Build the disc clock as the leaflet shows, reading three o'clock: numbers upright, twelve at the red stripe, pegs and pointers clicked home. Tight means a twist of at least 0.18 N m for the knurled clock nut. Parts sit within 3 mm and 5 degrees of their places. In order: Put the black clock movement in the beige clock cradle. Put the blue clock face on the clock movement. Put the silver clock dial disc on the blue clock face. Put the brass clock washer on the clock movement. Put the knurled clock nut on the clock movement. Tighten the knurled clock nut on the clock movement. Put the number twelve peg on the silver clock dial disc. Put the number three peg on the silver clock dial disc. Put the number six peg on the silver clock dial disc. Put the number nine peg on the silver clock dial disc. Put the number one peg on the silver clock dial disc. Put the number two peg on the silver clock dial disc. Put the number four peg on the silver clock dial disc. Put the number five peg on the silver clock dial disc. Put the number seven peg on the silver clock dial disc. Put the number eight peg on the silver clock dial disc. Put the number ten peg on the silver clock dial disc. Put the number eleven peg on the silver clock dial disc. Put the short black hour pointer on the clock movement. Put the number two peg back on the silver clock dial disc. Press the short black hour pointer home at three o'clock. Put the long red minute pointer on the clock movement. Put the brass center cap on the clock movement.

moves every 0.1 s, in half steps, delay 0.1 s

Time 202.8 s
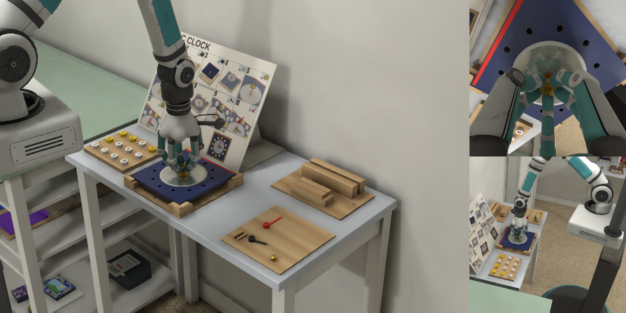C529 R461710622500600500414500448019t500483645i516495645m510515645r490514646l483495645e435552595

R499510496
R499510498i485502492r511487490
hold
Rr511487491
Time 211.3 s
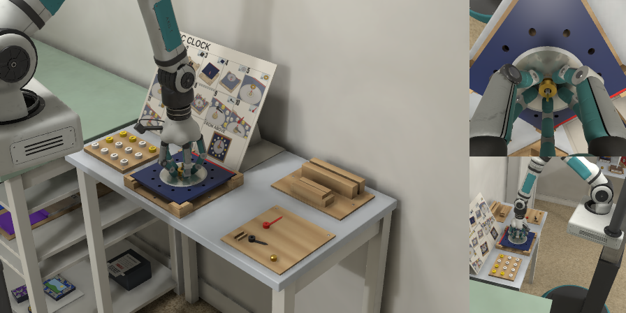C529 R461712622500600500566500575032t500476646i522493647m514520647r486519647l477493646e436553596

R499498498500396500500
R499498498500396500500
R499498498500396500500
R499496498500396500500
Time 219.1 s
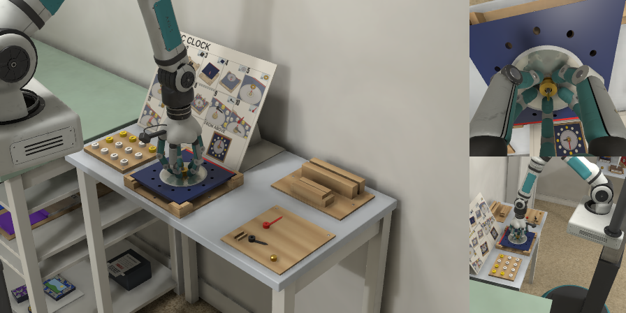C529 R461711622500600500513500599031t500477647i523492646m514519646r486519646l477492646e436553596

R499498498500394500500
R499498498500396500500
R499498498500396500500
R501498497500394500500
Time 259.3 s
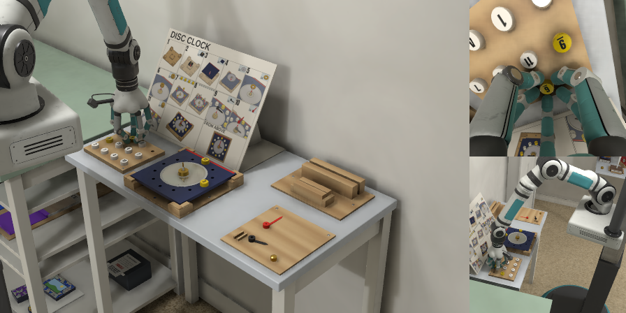C529 R422717677500600501559499581026t500478646i520493646m512517647r487517647l480494646e407569622

hold
Rt500502500i498501500m498498500r502498500l502501500
R499504496t500504500i496501500m497496500r503496500l504501500
Rt500504500r503496500
R500506494t500504500i496501500m497496500r503496500l504501500
Ri496502500m498496500r503496500l500499500
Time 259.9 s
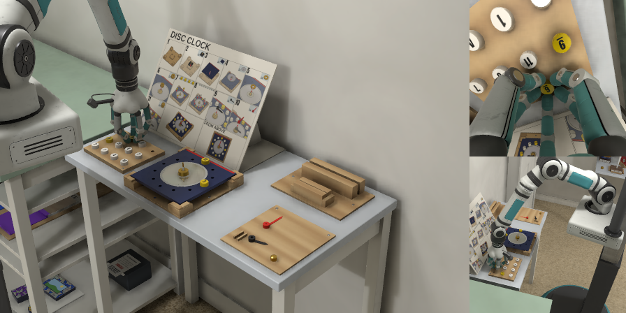C529 R422717677501600501559499581019t500482646i517494646m510514647r489514647l483495647e407569623

Rt500501499i499501499m499498499r501499499l501500499
Rt500505497i493503496m495493495r505494495l508503496
Rt500510495i487504492m492489492r509489492l514505492
R498498494t500512494i484505491m490487491r510487491l517506491
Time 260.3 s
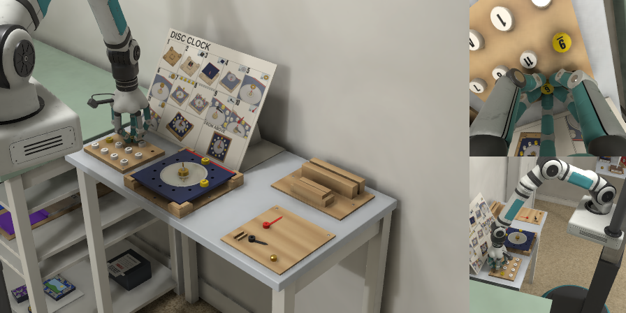C529 R422717677500600501559499581016t500483646i516495646m509513646r490513646l484495646e407569623

R501482496l515505491
R504460486r509487491
R511438464l515504491
R522438435
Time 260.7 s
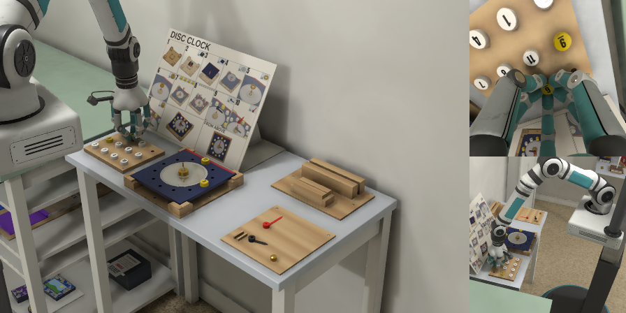C529 R423712675500600501559499581015t500484646i515495646m509513646r491512646l485496646e408562619

R535462407
R541486388
R543496381
R543496381
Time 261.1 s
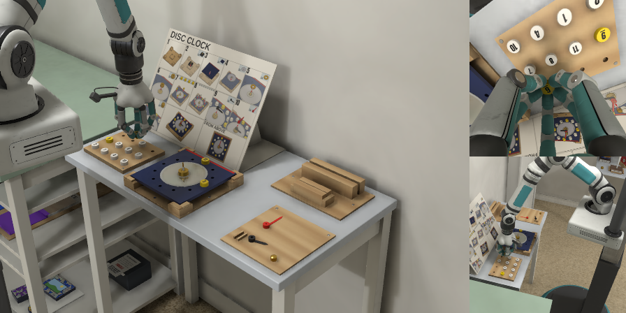C529 R430705655500600501559499581015t500484646i515495646m509513646r491512646l485495646e414551609

R543496381
R545496380
R543496381
R542498383
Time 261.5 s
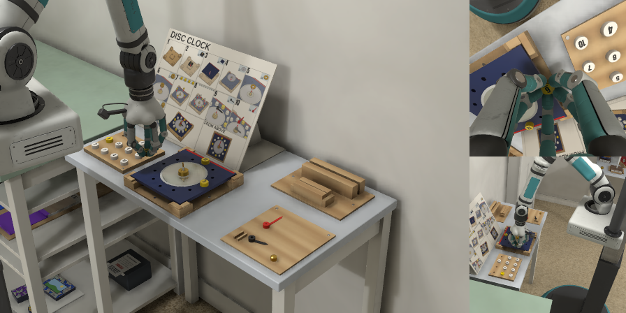C529 R440705629500600501559499581015t500484646i515495646m509512646r491512646l485495646e423545598

R538504391
R531514413498498501500
R517526454
R505530485
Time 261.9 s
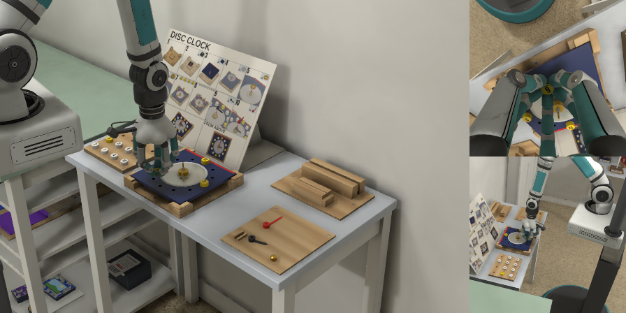C529 R447706610500600501558499581015t500484646i515495646m509512646r491512646l485495646e431544591

R499524498
R497518499
R499516498
R499512496
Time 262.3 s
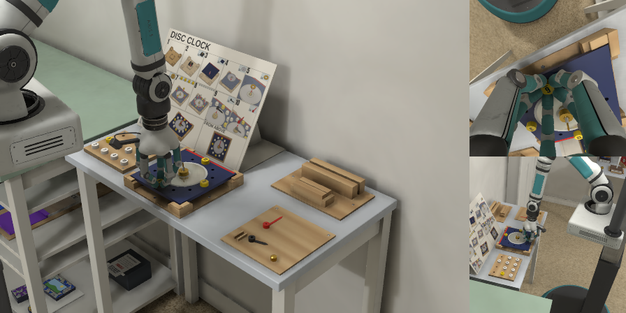C529 R448712608500600500558500581015t500484646i515495646m509513646r491512646l485495646e435550594

R499508496
hold
hold
R499504496t500506497i491503495m494492495r506492495l509503495
R499500496t500501499i498501499m499499499r501499499l502501499
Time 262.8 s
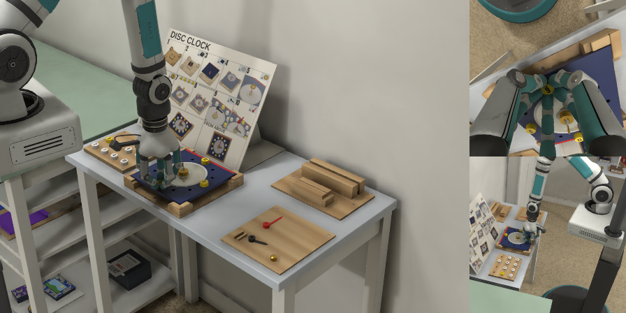C529 R448712608500600500558500581015t500484646i515495646m509512646r491512646l485495646e435550594

R499498496t500499500i501500500m500501500r500501500l499500500
R499496496
R497480499500502500500t500499500i501500500m501500500r499500500l499500500
R493464509500504500500i501499500m501500500r499501500
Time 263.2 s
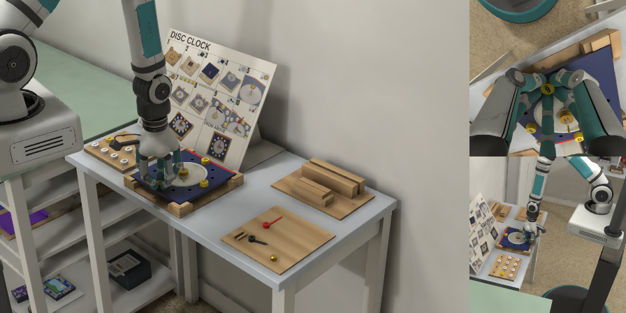C529 R448711608500600500559500581018t500482646i517495646m510514646r490514646l483495646e434548593

R474468539499506498500t500498500i502499500m502502500r498503500l498499500
R455484571500510500500t500498500i503499500m502503500l497498500
R443496592500512500500t500498500m502503500
R439502596500514500500r499502500
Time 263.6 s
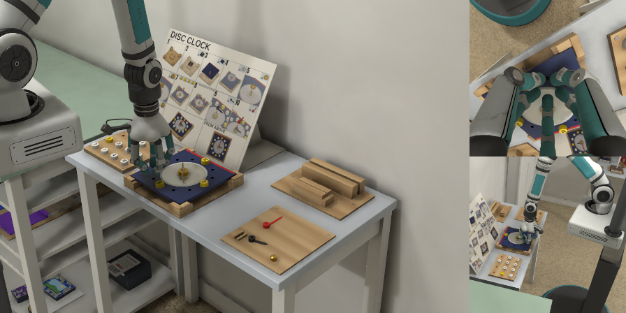C529 R439707622500600500564500577024t500480646i519494646m512516646r488516646l481494646e424546599

R439502596502516499500t500499500
R440502595503516501500
R440502595501516502500
R439502596501516502500
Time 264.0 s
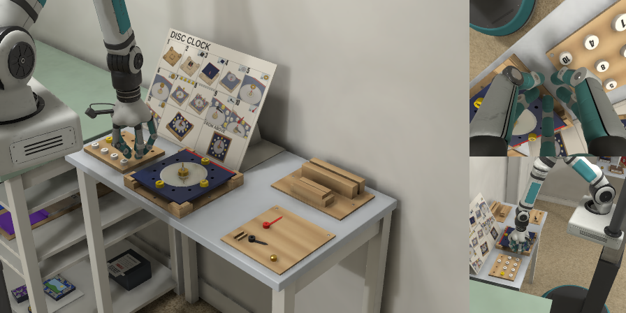C529 R426708643501600499573500569026t500479646i520494646m512517646r488517646l480493646e412550609

R439500596503516501500
R439502596503514501500
R439502596502512499500
R443506592500510500500
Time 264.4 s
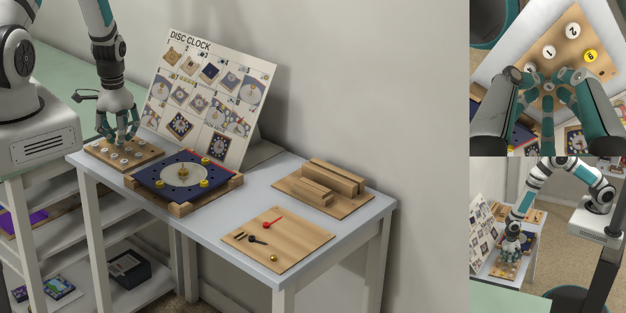C529 R413708665501600500580499560026t500479646i520494646m512517646r488517646l480493646e402556617

R458524568
R474540541
R489540517503500501500
R496528501
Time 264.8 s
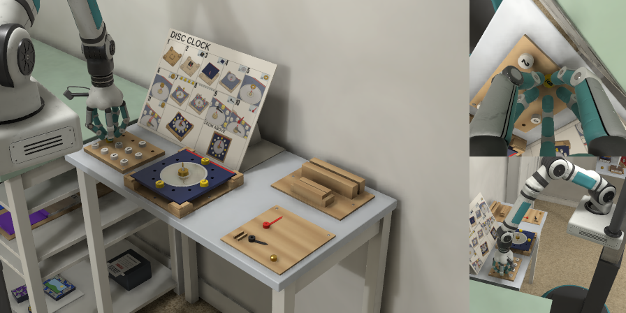C529 R406716676500600499581500558026t500479646i520494646m513517646r488518646l480493646e398566623

R499512496
hold
Rt500499501
Rl499500501
R501500497t500500501i500500501m500499501r500499501l500500501
R501502497t500504500i496501500m498497500r502497500l504501500
R501506497m497496500r503496500l504502500
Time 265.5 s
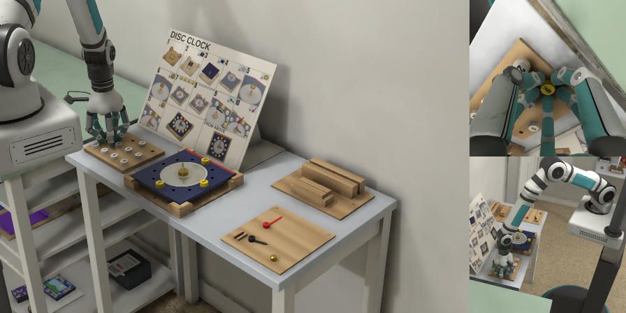C529 R406717676500600500581500558026t500479647i520493647m512517647r488517647l480493647e398567624

Rt500505500i495502500m497496500r503496500l505502500
Rt500504500i496502500m497496500r503496500l504502500
Rt500501500i499500500m499499500r501499500l501501500
Rt500505497i494502496m495494496r504494496l507503496
